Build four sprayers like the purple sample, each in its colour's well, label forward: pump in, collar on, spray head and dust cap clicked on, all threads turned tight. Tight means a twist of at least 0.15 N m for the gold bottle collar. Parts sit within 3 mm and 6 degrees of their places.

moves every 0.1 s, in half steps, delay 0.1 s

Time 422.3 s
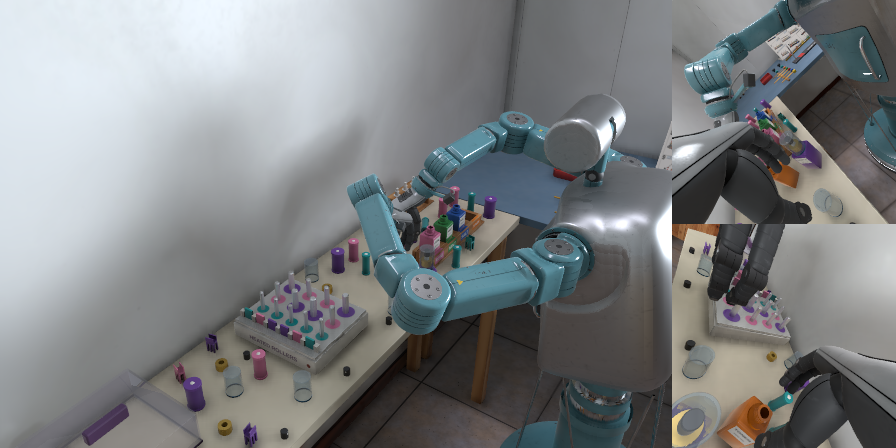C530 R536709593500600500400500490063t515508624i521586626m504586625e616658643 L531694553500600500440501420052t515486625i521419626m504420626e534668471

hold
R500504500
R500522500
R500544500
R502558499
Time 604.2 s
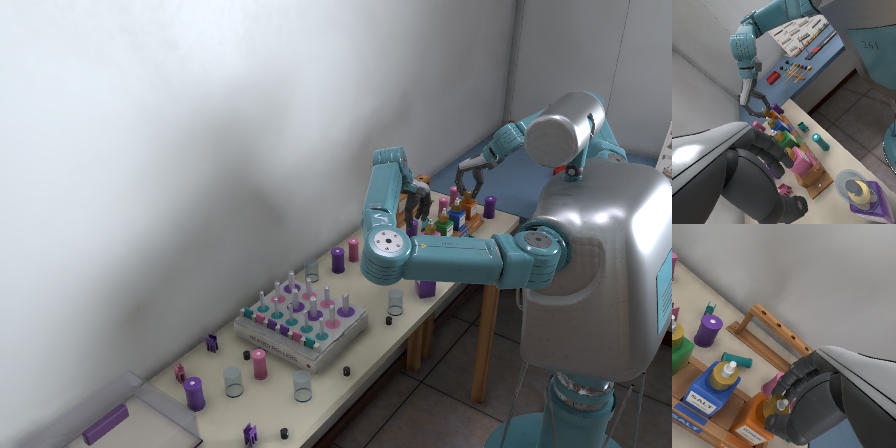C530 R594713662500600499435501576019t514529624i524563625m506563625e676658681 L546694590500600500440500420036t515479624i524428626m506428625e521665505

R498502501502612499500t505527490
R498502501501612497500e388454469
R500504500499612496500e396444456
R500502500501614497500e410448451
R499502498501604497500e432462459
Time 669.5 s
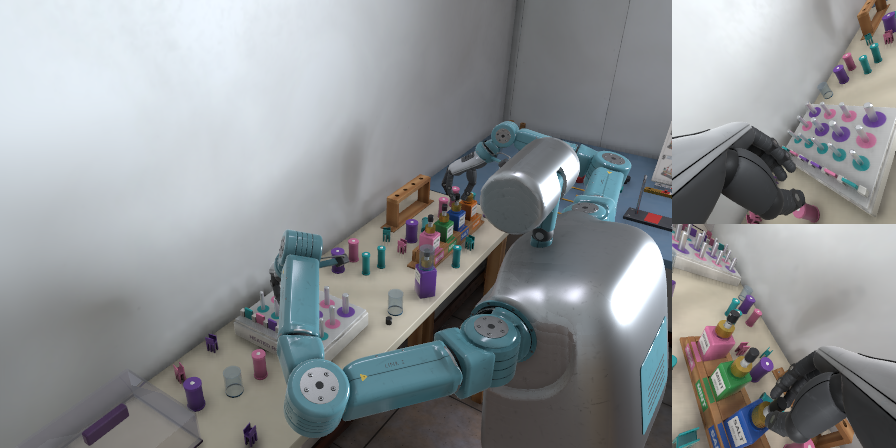C530 R583706646495600501402495518017t515530624i524562626m505563624e668672606 L471695506500600500550500414022t516472625i524435626m506435625e489670416

R491452482
R477468462500502500500
R464486438500506500500
R453500418500508500500
R446506408499512498500e490496507
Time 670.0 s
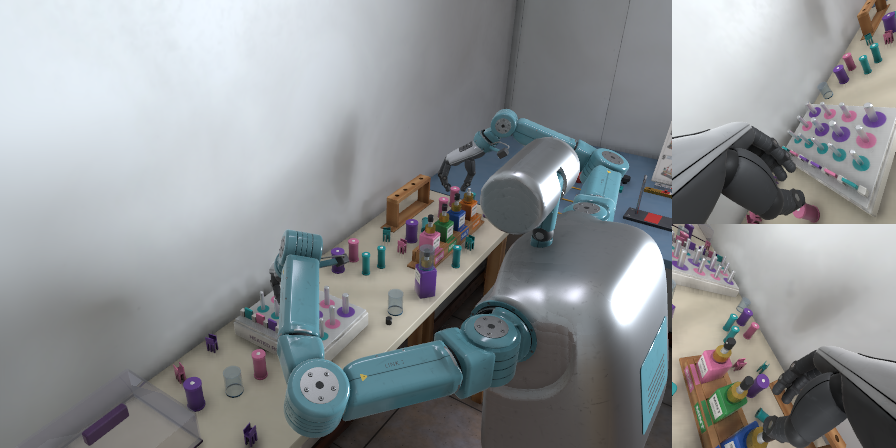C530 R579697639495600501402495519026t515526624i524568626m506567625e667671607 L471695506500600500550500414022t516472625i524435626m506435625e489670416

R444506405499514498500e476492514
R444506405499514498500e463492517
R446506404499516498500
R446506404497518499500
R446504404498518501500
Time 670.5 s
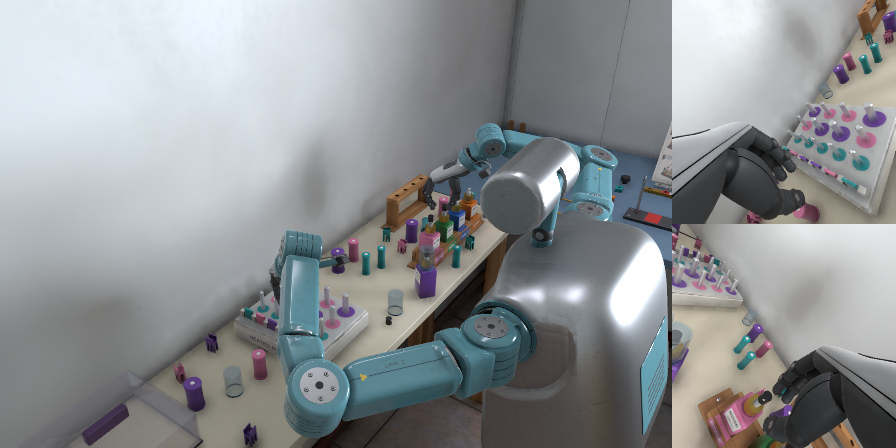C530 R564698614497600502405497531026t515526624i524568626m506567625e659670611 L471695506500600500550500414022t516472625i524435626m506435625e489670416

R444506405499518498500
R443506406499518498500
R443506403497520499500e381480509
R445506402497520499500e375476499
R444506405499518498500
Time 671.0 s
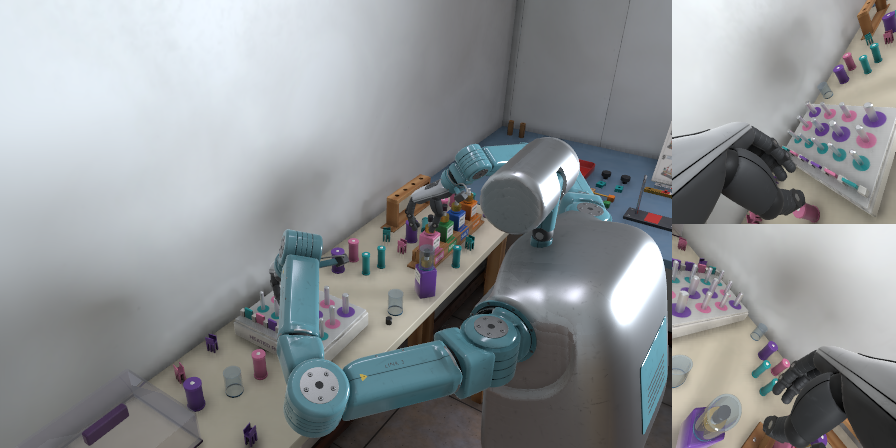C530 R550700588498600501411498546026t515526624i524568626m506567625e633667616 L471695506500600500550500414022t516472625i524435626m506435625e489670416

R444506405499516498500
R444504405497516499500
R446510404498514501500
R447520406500512500500e388480440
R453544418499510498500e411478442
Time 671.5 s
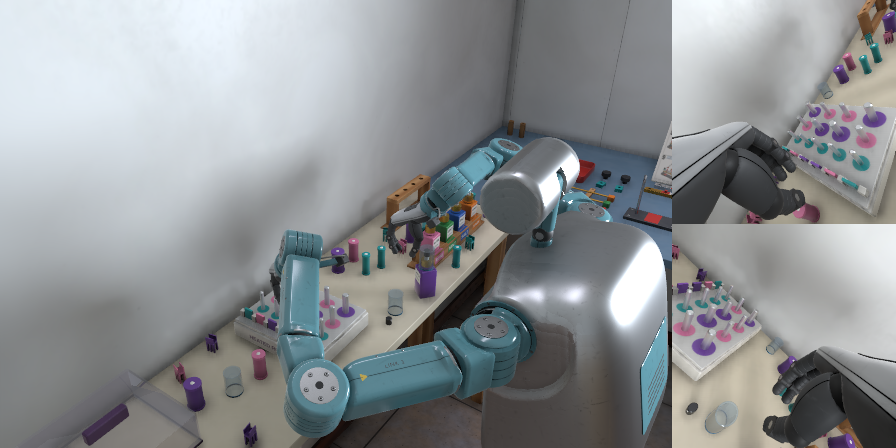C530 R535701563499600500420499559026t515526624i524568626m506567625e598663607 L471694506499600500550500414022t516472625i524435626m506435625e489670416

R461568434e432504452
R475590459498504501500e453538469
R488602479
R498594494
R501572497
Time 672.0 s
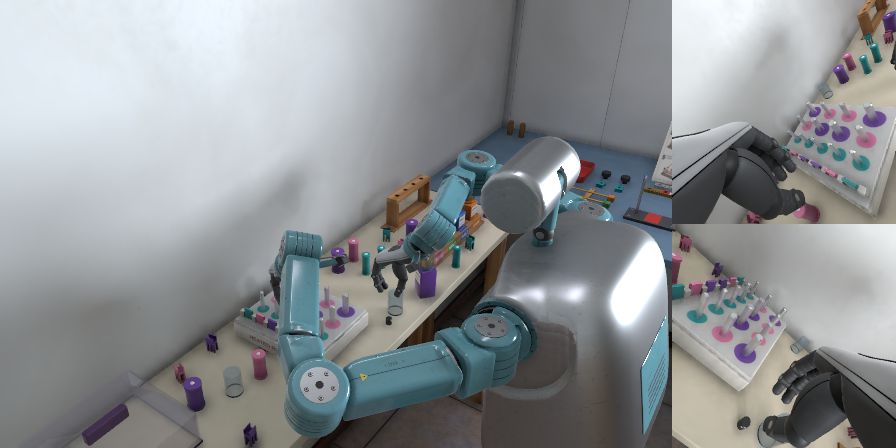C530 R527720548500600500423500564026t515526624i524568626m506567625e581667596 L471695506500600500550500414022t516472625i524435626m506435625e489670416

R500544500
hold
hold
hold
hold
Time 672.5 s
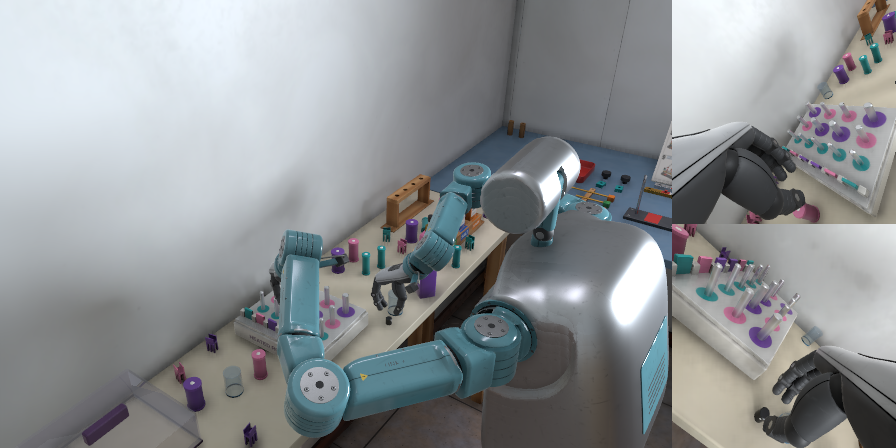C530 R527731548500600500423500564026t515526624i524568626m506567625e581674596 L471695506500600500550500414022t516472625i524435626m506435625e489670416

R501520502
R501538502
R501542502e498520497
R500536500e496514498
R500522500
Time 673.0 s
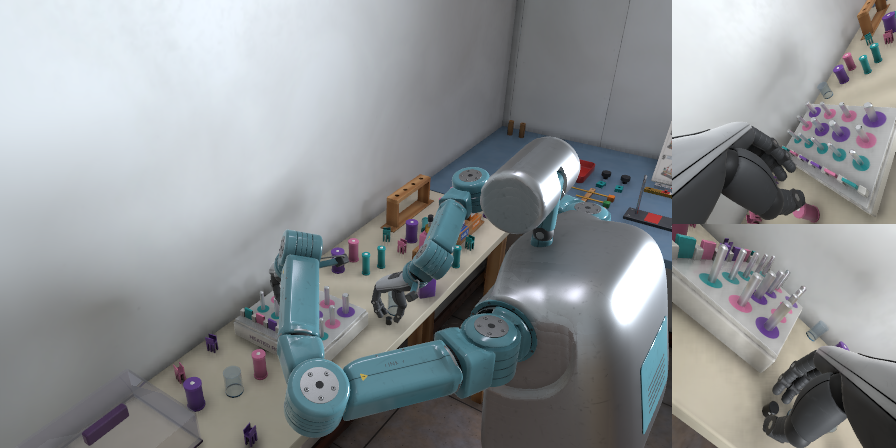C530 R527738548500600500423500564026t515526624i524568626m506567625e581677596 L471695506500600500550500414022t516472625i524435626m506435625e489670416

R500508500
hold
hold
Rt501503500i500495500m500497500
Rt501505500i500493500m500495500
Ri499493499m500495500
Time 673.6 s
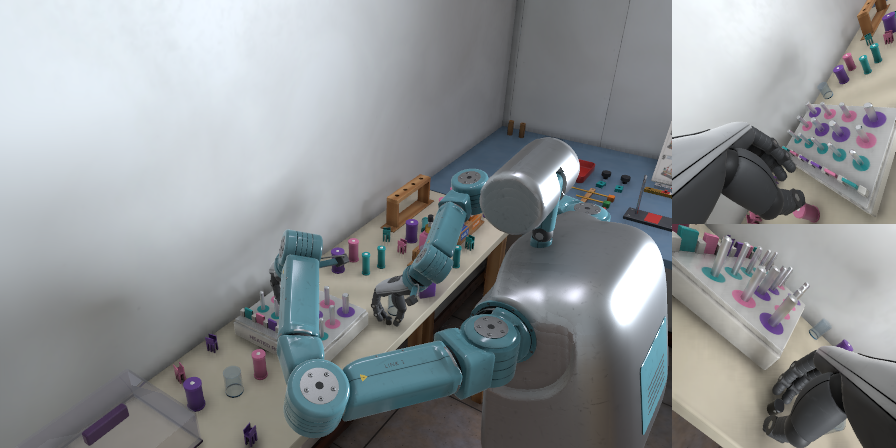C530 R527740548500600500423500564025t515527624i524567626m506566625e581678596 L471695506500600500550500414022t516472625i524435626m506435625e489670416

Rt500504500i499493499m500495500
Rt500503500i500494500m500495500
Rt500503500m500495500
Rt500501500m500495500
Rt500499500i500501500m500495500
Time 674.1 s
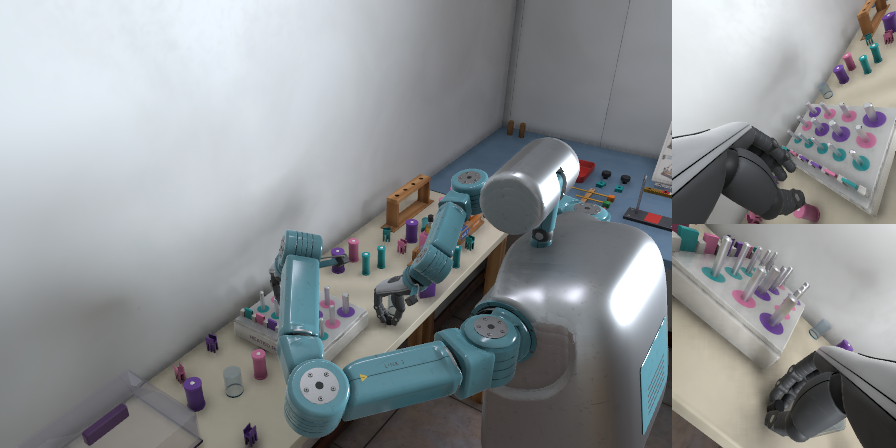C530 R527740548500600500423500564011t515532624i524557626m506559626e581678596 L471695506500600500550500414022t516472625i524435626m506435625e489670416

Rt500508498i499495498m500497498
Rt501518494i498491496m500494496
R500496500t501515496i498492498m500496497
R500468500t501515495i498493497m499494497
R500436500t502515495i498492497m499493497
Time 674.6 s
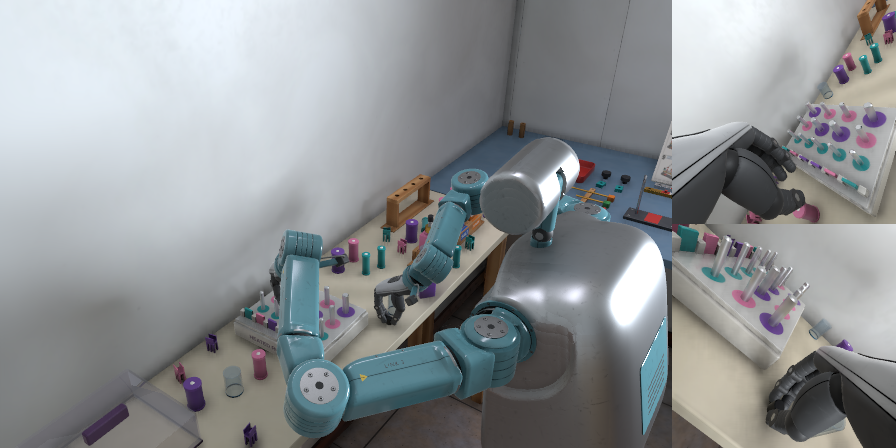C530 R527739548500600500423500564008t515534624i524555625m507557625e581678596 L471695506500600500550500414022t516472625i524435626m506435625e489670416

R500410500t502516495
R501396502i498491497e506436501
R503392505t502516494m500493496e512430504
R509394513502498499500m500492496
R523408538502496499500t502517494i498490496
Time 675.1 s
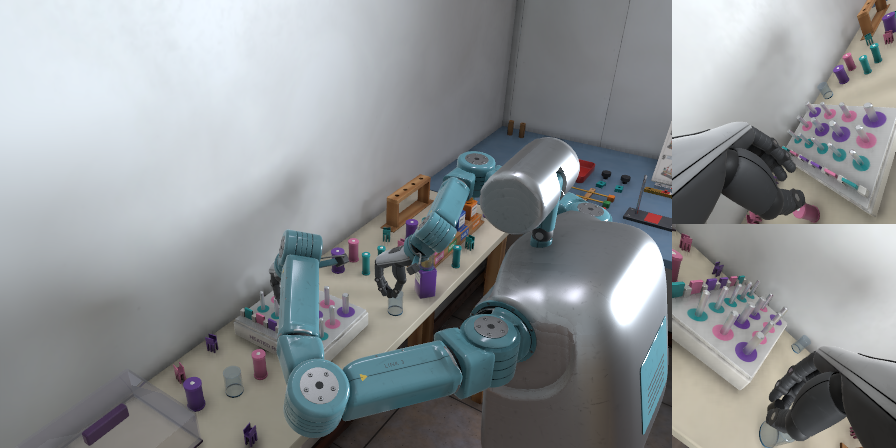C530 R527716549499600500423500564007t515534624i524556626m506557625e582665597 L471694506500600500550500414022t516472625i524435626m506435625e489670416

R535426561500494500500
R549454581500494500500t502518494
R555478591499494498500t502520493i497489496m499491496
R556492595499492498500t503521492m499490495e617512550
R556498595500492500500i497489495e623518541
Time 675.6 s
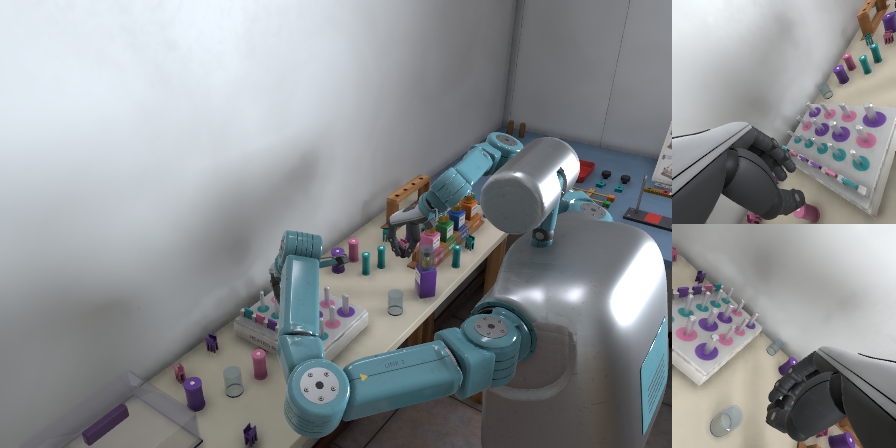C530 R537700565500600500420500560006t515534624i525555625m507557625e602659608 L471695506500600500550500414022t516472625i524435626m506435625e489670416

R557498597502492499500e626522531
R557498597502490499500e625524518
R557498597500490500500e624524506
R557498594500490500500e617518495
R559498596500490500500
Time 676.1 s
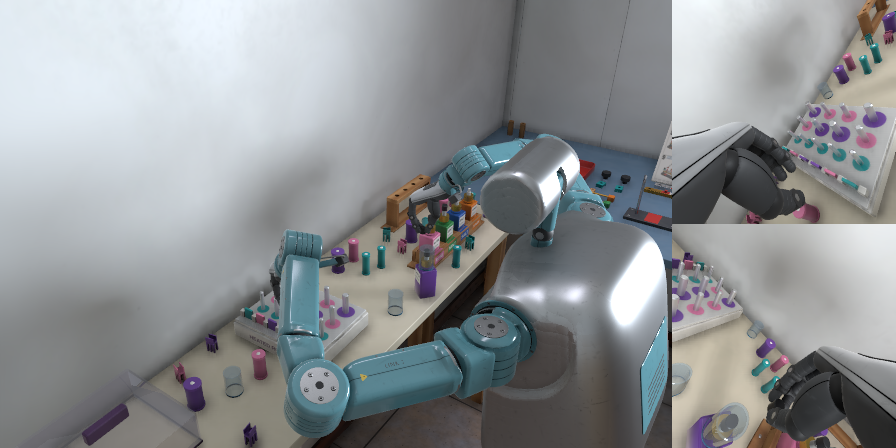C530 R552699591500600500415500553006t515535624i525555625m506557625e635664615 L471695506500600500550500414022t516472625i524435626m506435625e489670416

R557498597502490499500
R557498597502490499500
R556498595500490500500
R556498595500490500500
R557498597502490499500
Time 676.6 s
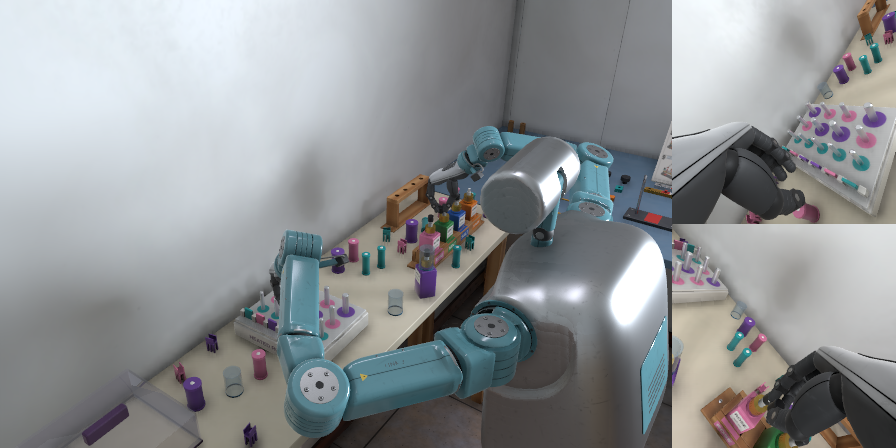C530 R567698616500600500411500545006t515535624i525555625m506557625e660669610 L471695506500600500550500414022t516472625i524435626m506435625e489670416

R559498596502490499500
R559498596502492499500
R556498595500492500500
R556498595500492500500
R556500595502494499500
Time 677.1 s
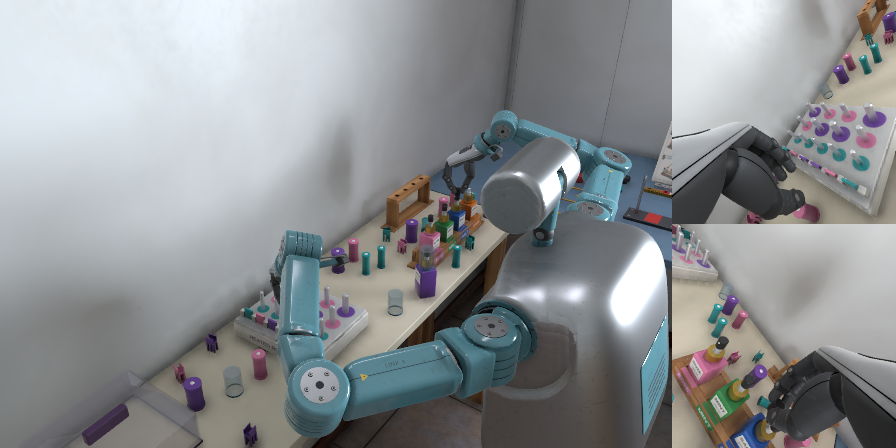C530 R582698642500600500407500537006t515535624i525555625m506557625e668670607 L471695506500600500550500414022t516472625i524435626m506435625e489670416

R552504590502494499500
R539524566
R523540538
R511532517
hold
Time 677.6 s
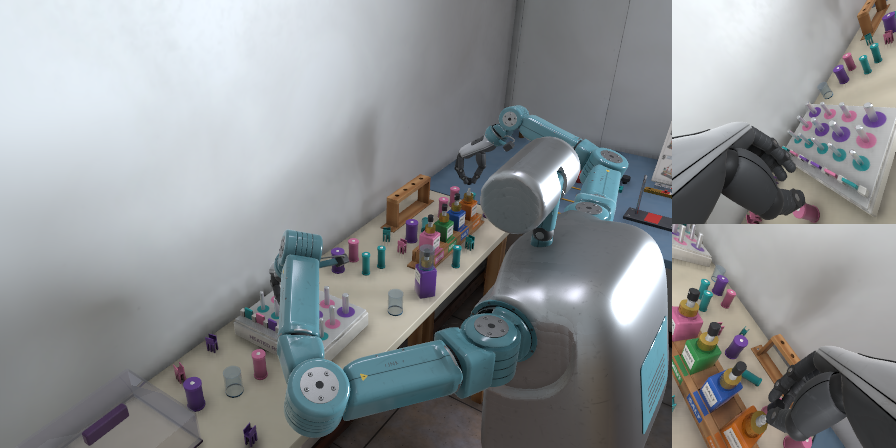C530 R594702661500600500406500533006t515535624i525555625m506557625e667671607 L471695506500600500550500414022t516472625i524435626m506435625e489670416

hold
hold
R502504499502500506500
R502508499504500509500
R502508499503500508500
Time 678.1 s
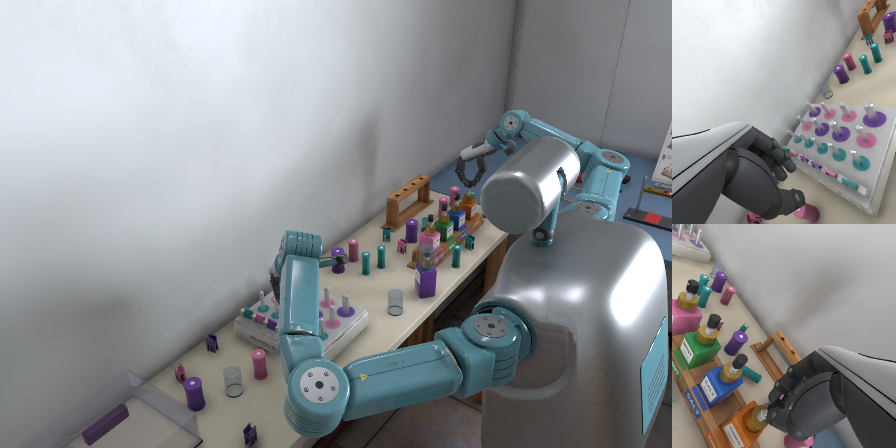C530 R594704662498600501406497534006t515535624i525555625m506557625e668671607 L471695506500600500550500414022t516472625i524435626m506435625e489670416

R500508500
R500510500
R500510500
R500510500
R500512500
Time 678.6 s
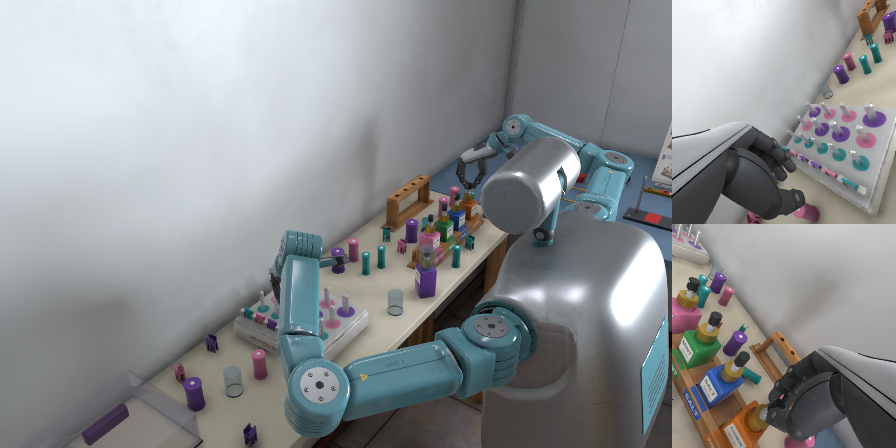C530 R594706662495600502406494534006t515535624i525555625m506557625e670671606 L471694505500600500550500414022t516472625i524435626m506435625e489670416

R500514500
R500514500i496488495m499491496
R500516500
hold
R500508500
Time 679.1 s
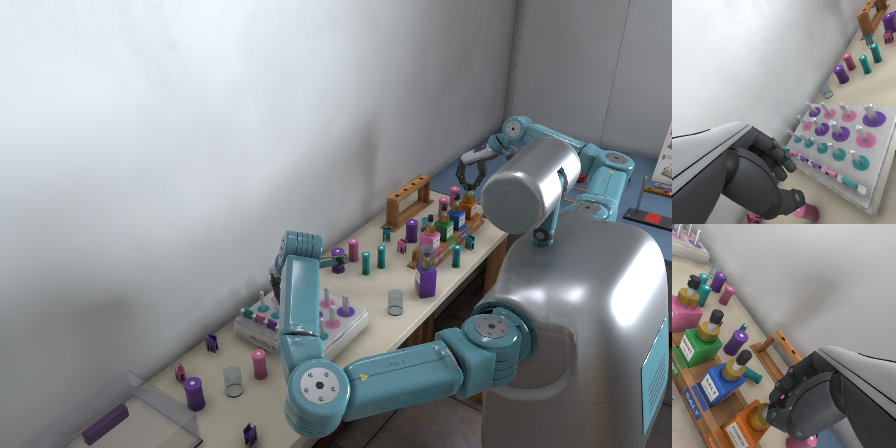C530 R594707662495600502406494534006t515535624i524555625m506556624e670672605 L471695505500600500550500414022t516472625i524435626m506435625e489670416

R500500500
R500494500
R500488500
R500488500
hold
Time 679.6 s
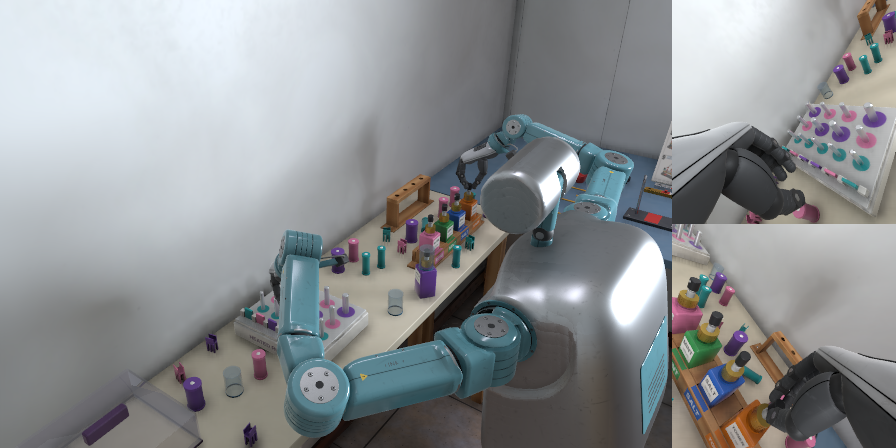C530 R594705661495600502406495534006t516535624i524555625m505556625e670671606 L471695506500600500550500414022t516472625i524435626m506435625e489670416

hold
hold
R500508500
R500516500
R500516500
R500512500
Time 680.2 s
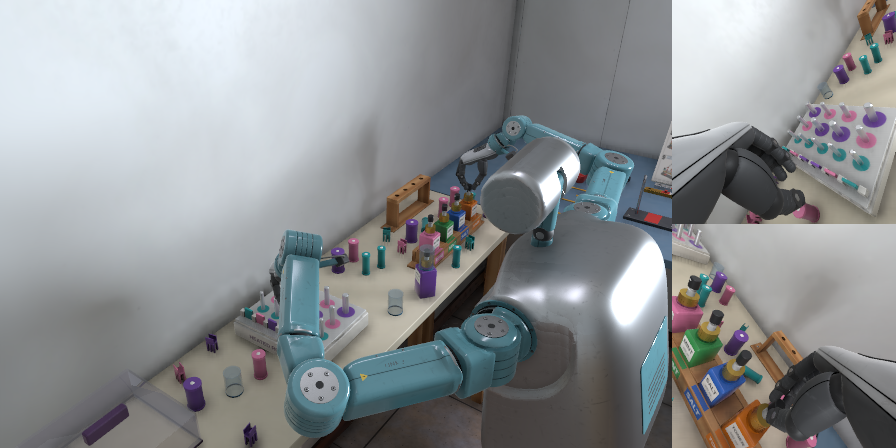C530 R594707662495600502406495534006t516535624i524555625m505556625e670672606 L471694506500600500550500414022t516472625i524435626m506435625e489670416

R500514500
hold
R500508500
R500502500
hold
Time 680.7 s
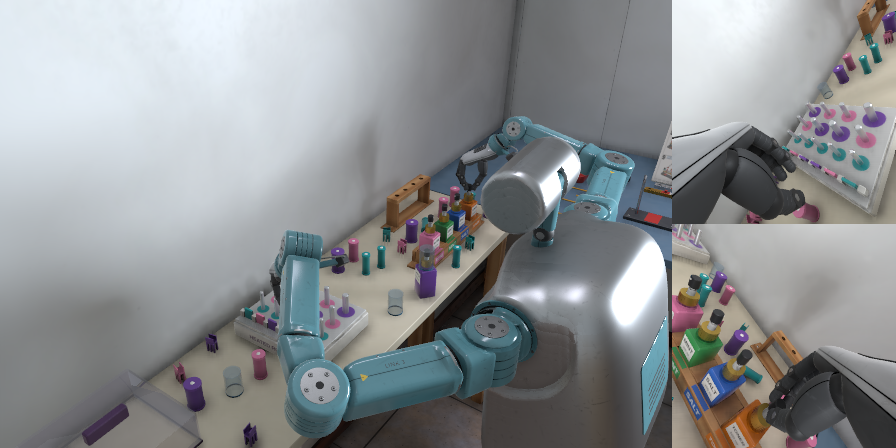C530 R594707661495600502406494534006t515535624i524555625m505556624e670672605 L471695505500600500550500414022t516472625i524435626m506435625e489670416

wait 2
Rt501511497i499493498m500496498
Rt501500500i500499500m500499500
Rt500499500i500501500m500501500
R500504500500502500500t500499500i499502500m500502500
Rt500499500i499502500m500503500
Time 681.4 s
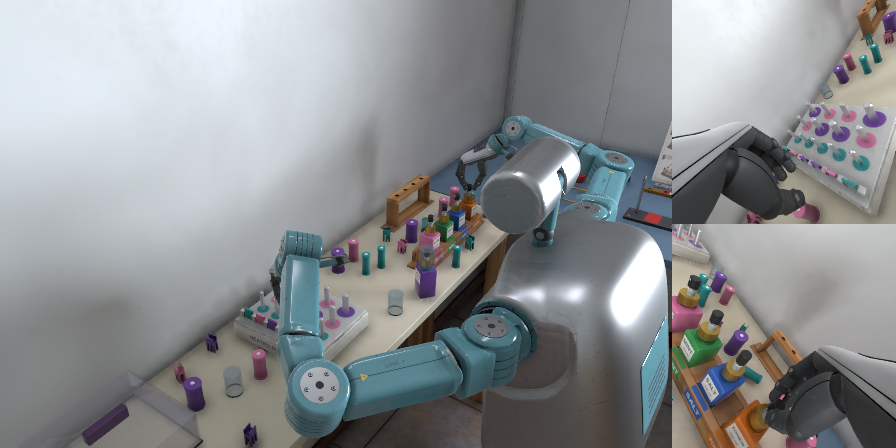C530 R594707662495600502406495534009t516533624i524557626m505557625e670672606 L471695506500600500550500414022t516472625i524435626m506435625e489670416

R500500500t500498500i500503500m500503500
R501480502t500494500i500508499m500507500
R501460502499498498500i500508499m501506500
R498452501498498494500t500498500i500506500
R497456499496498491500i500502500
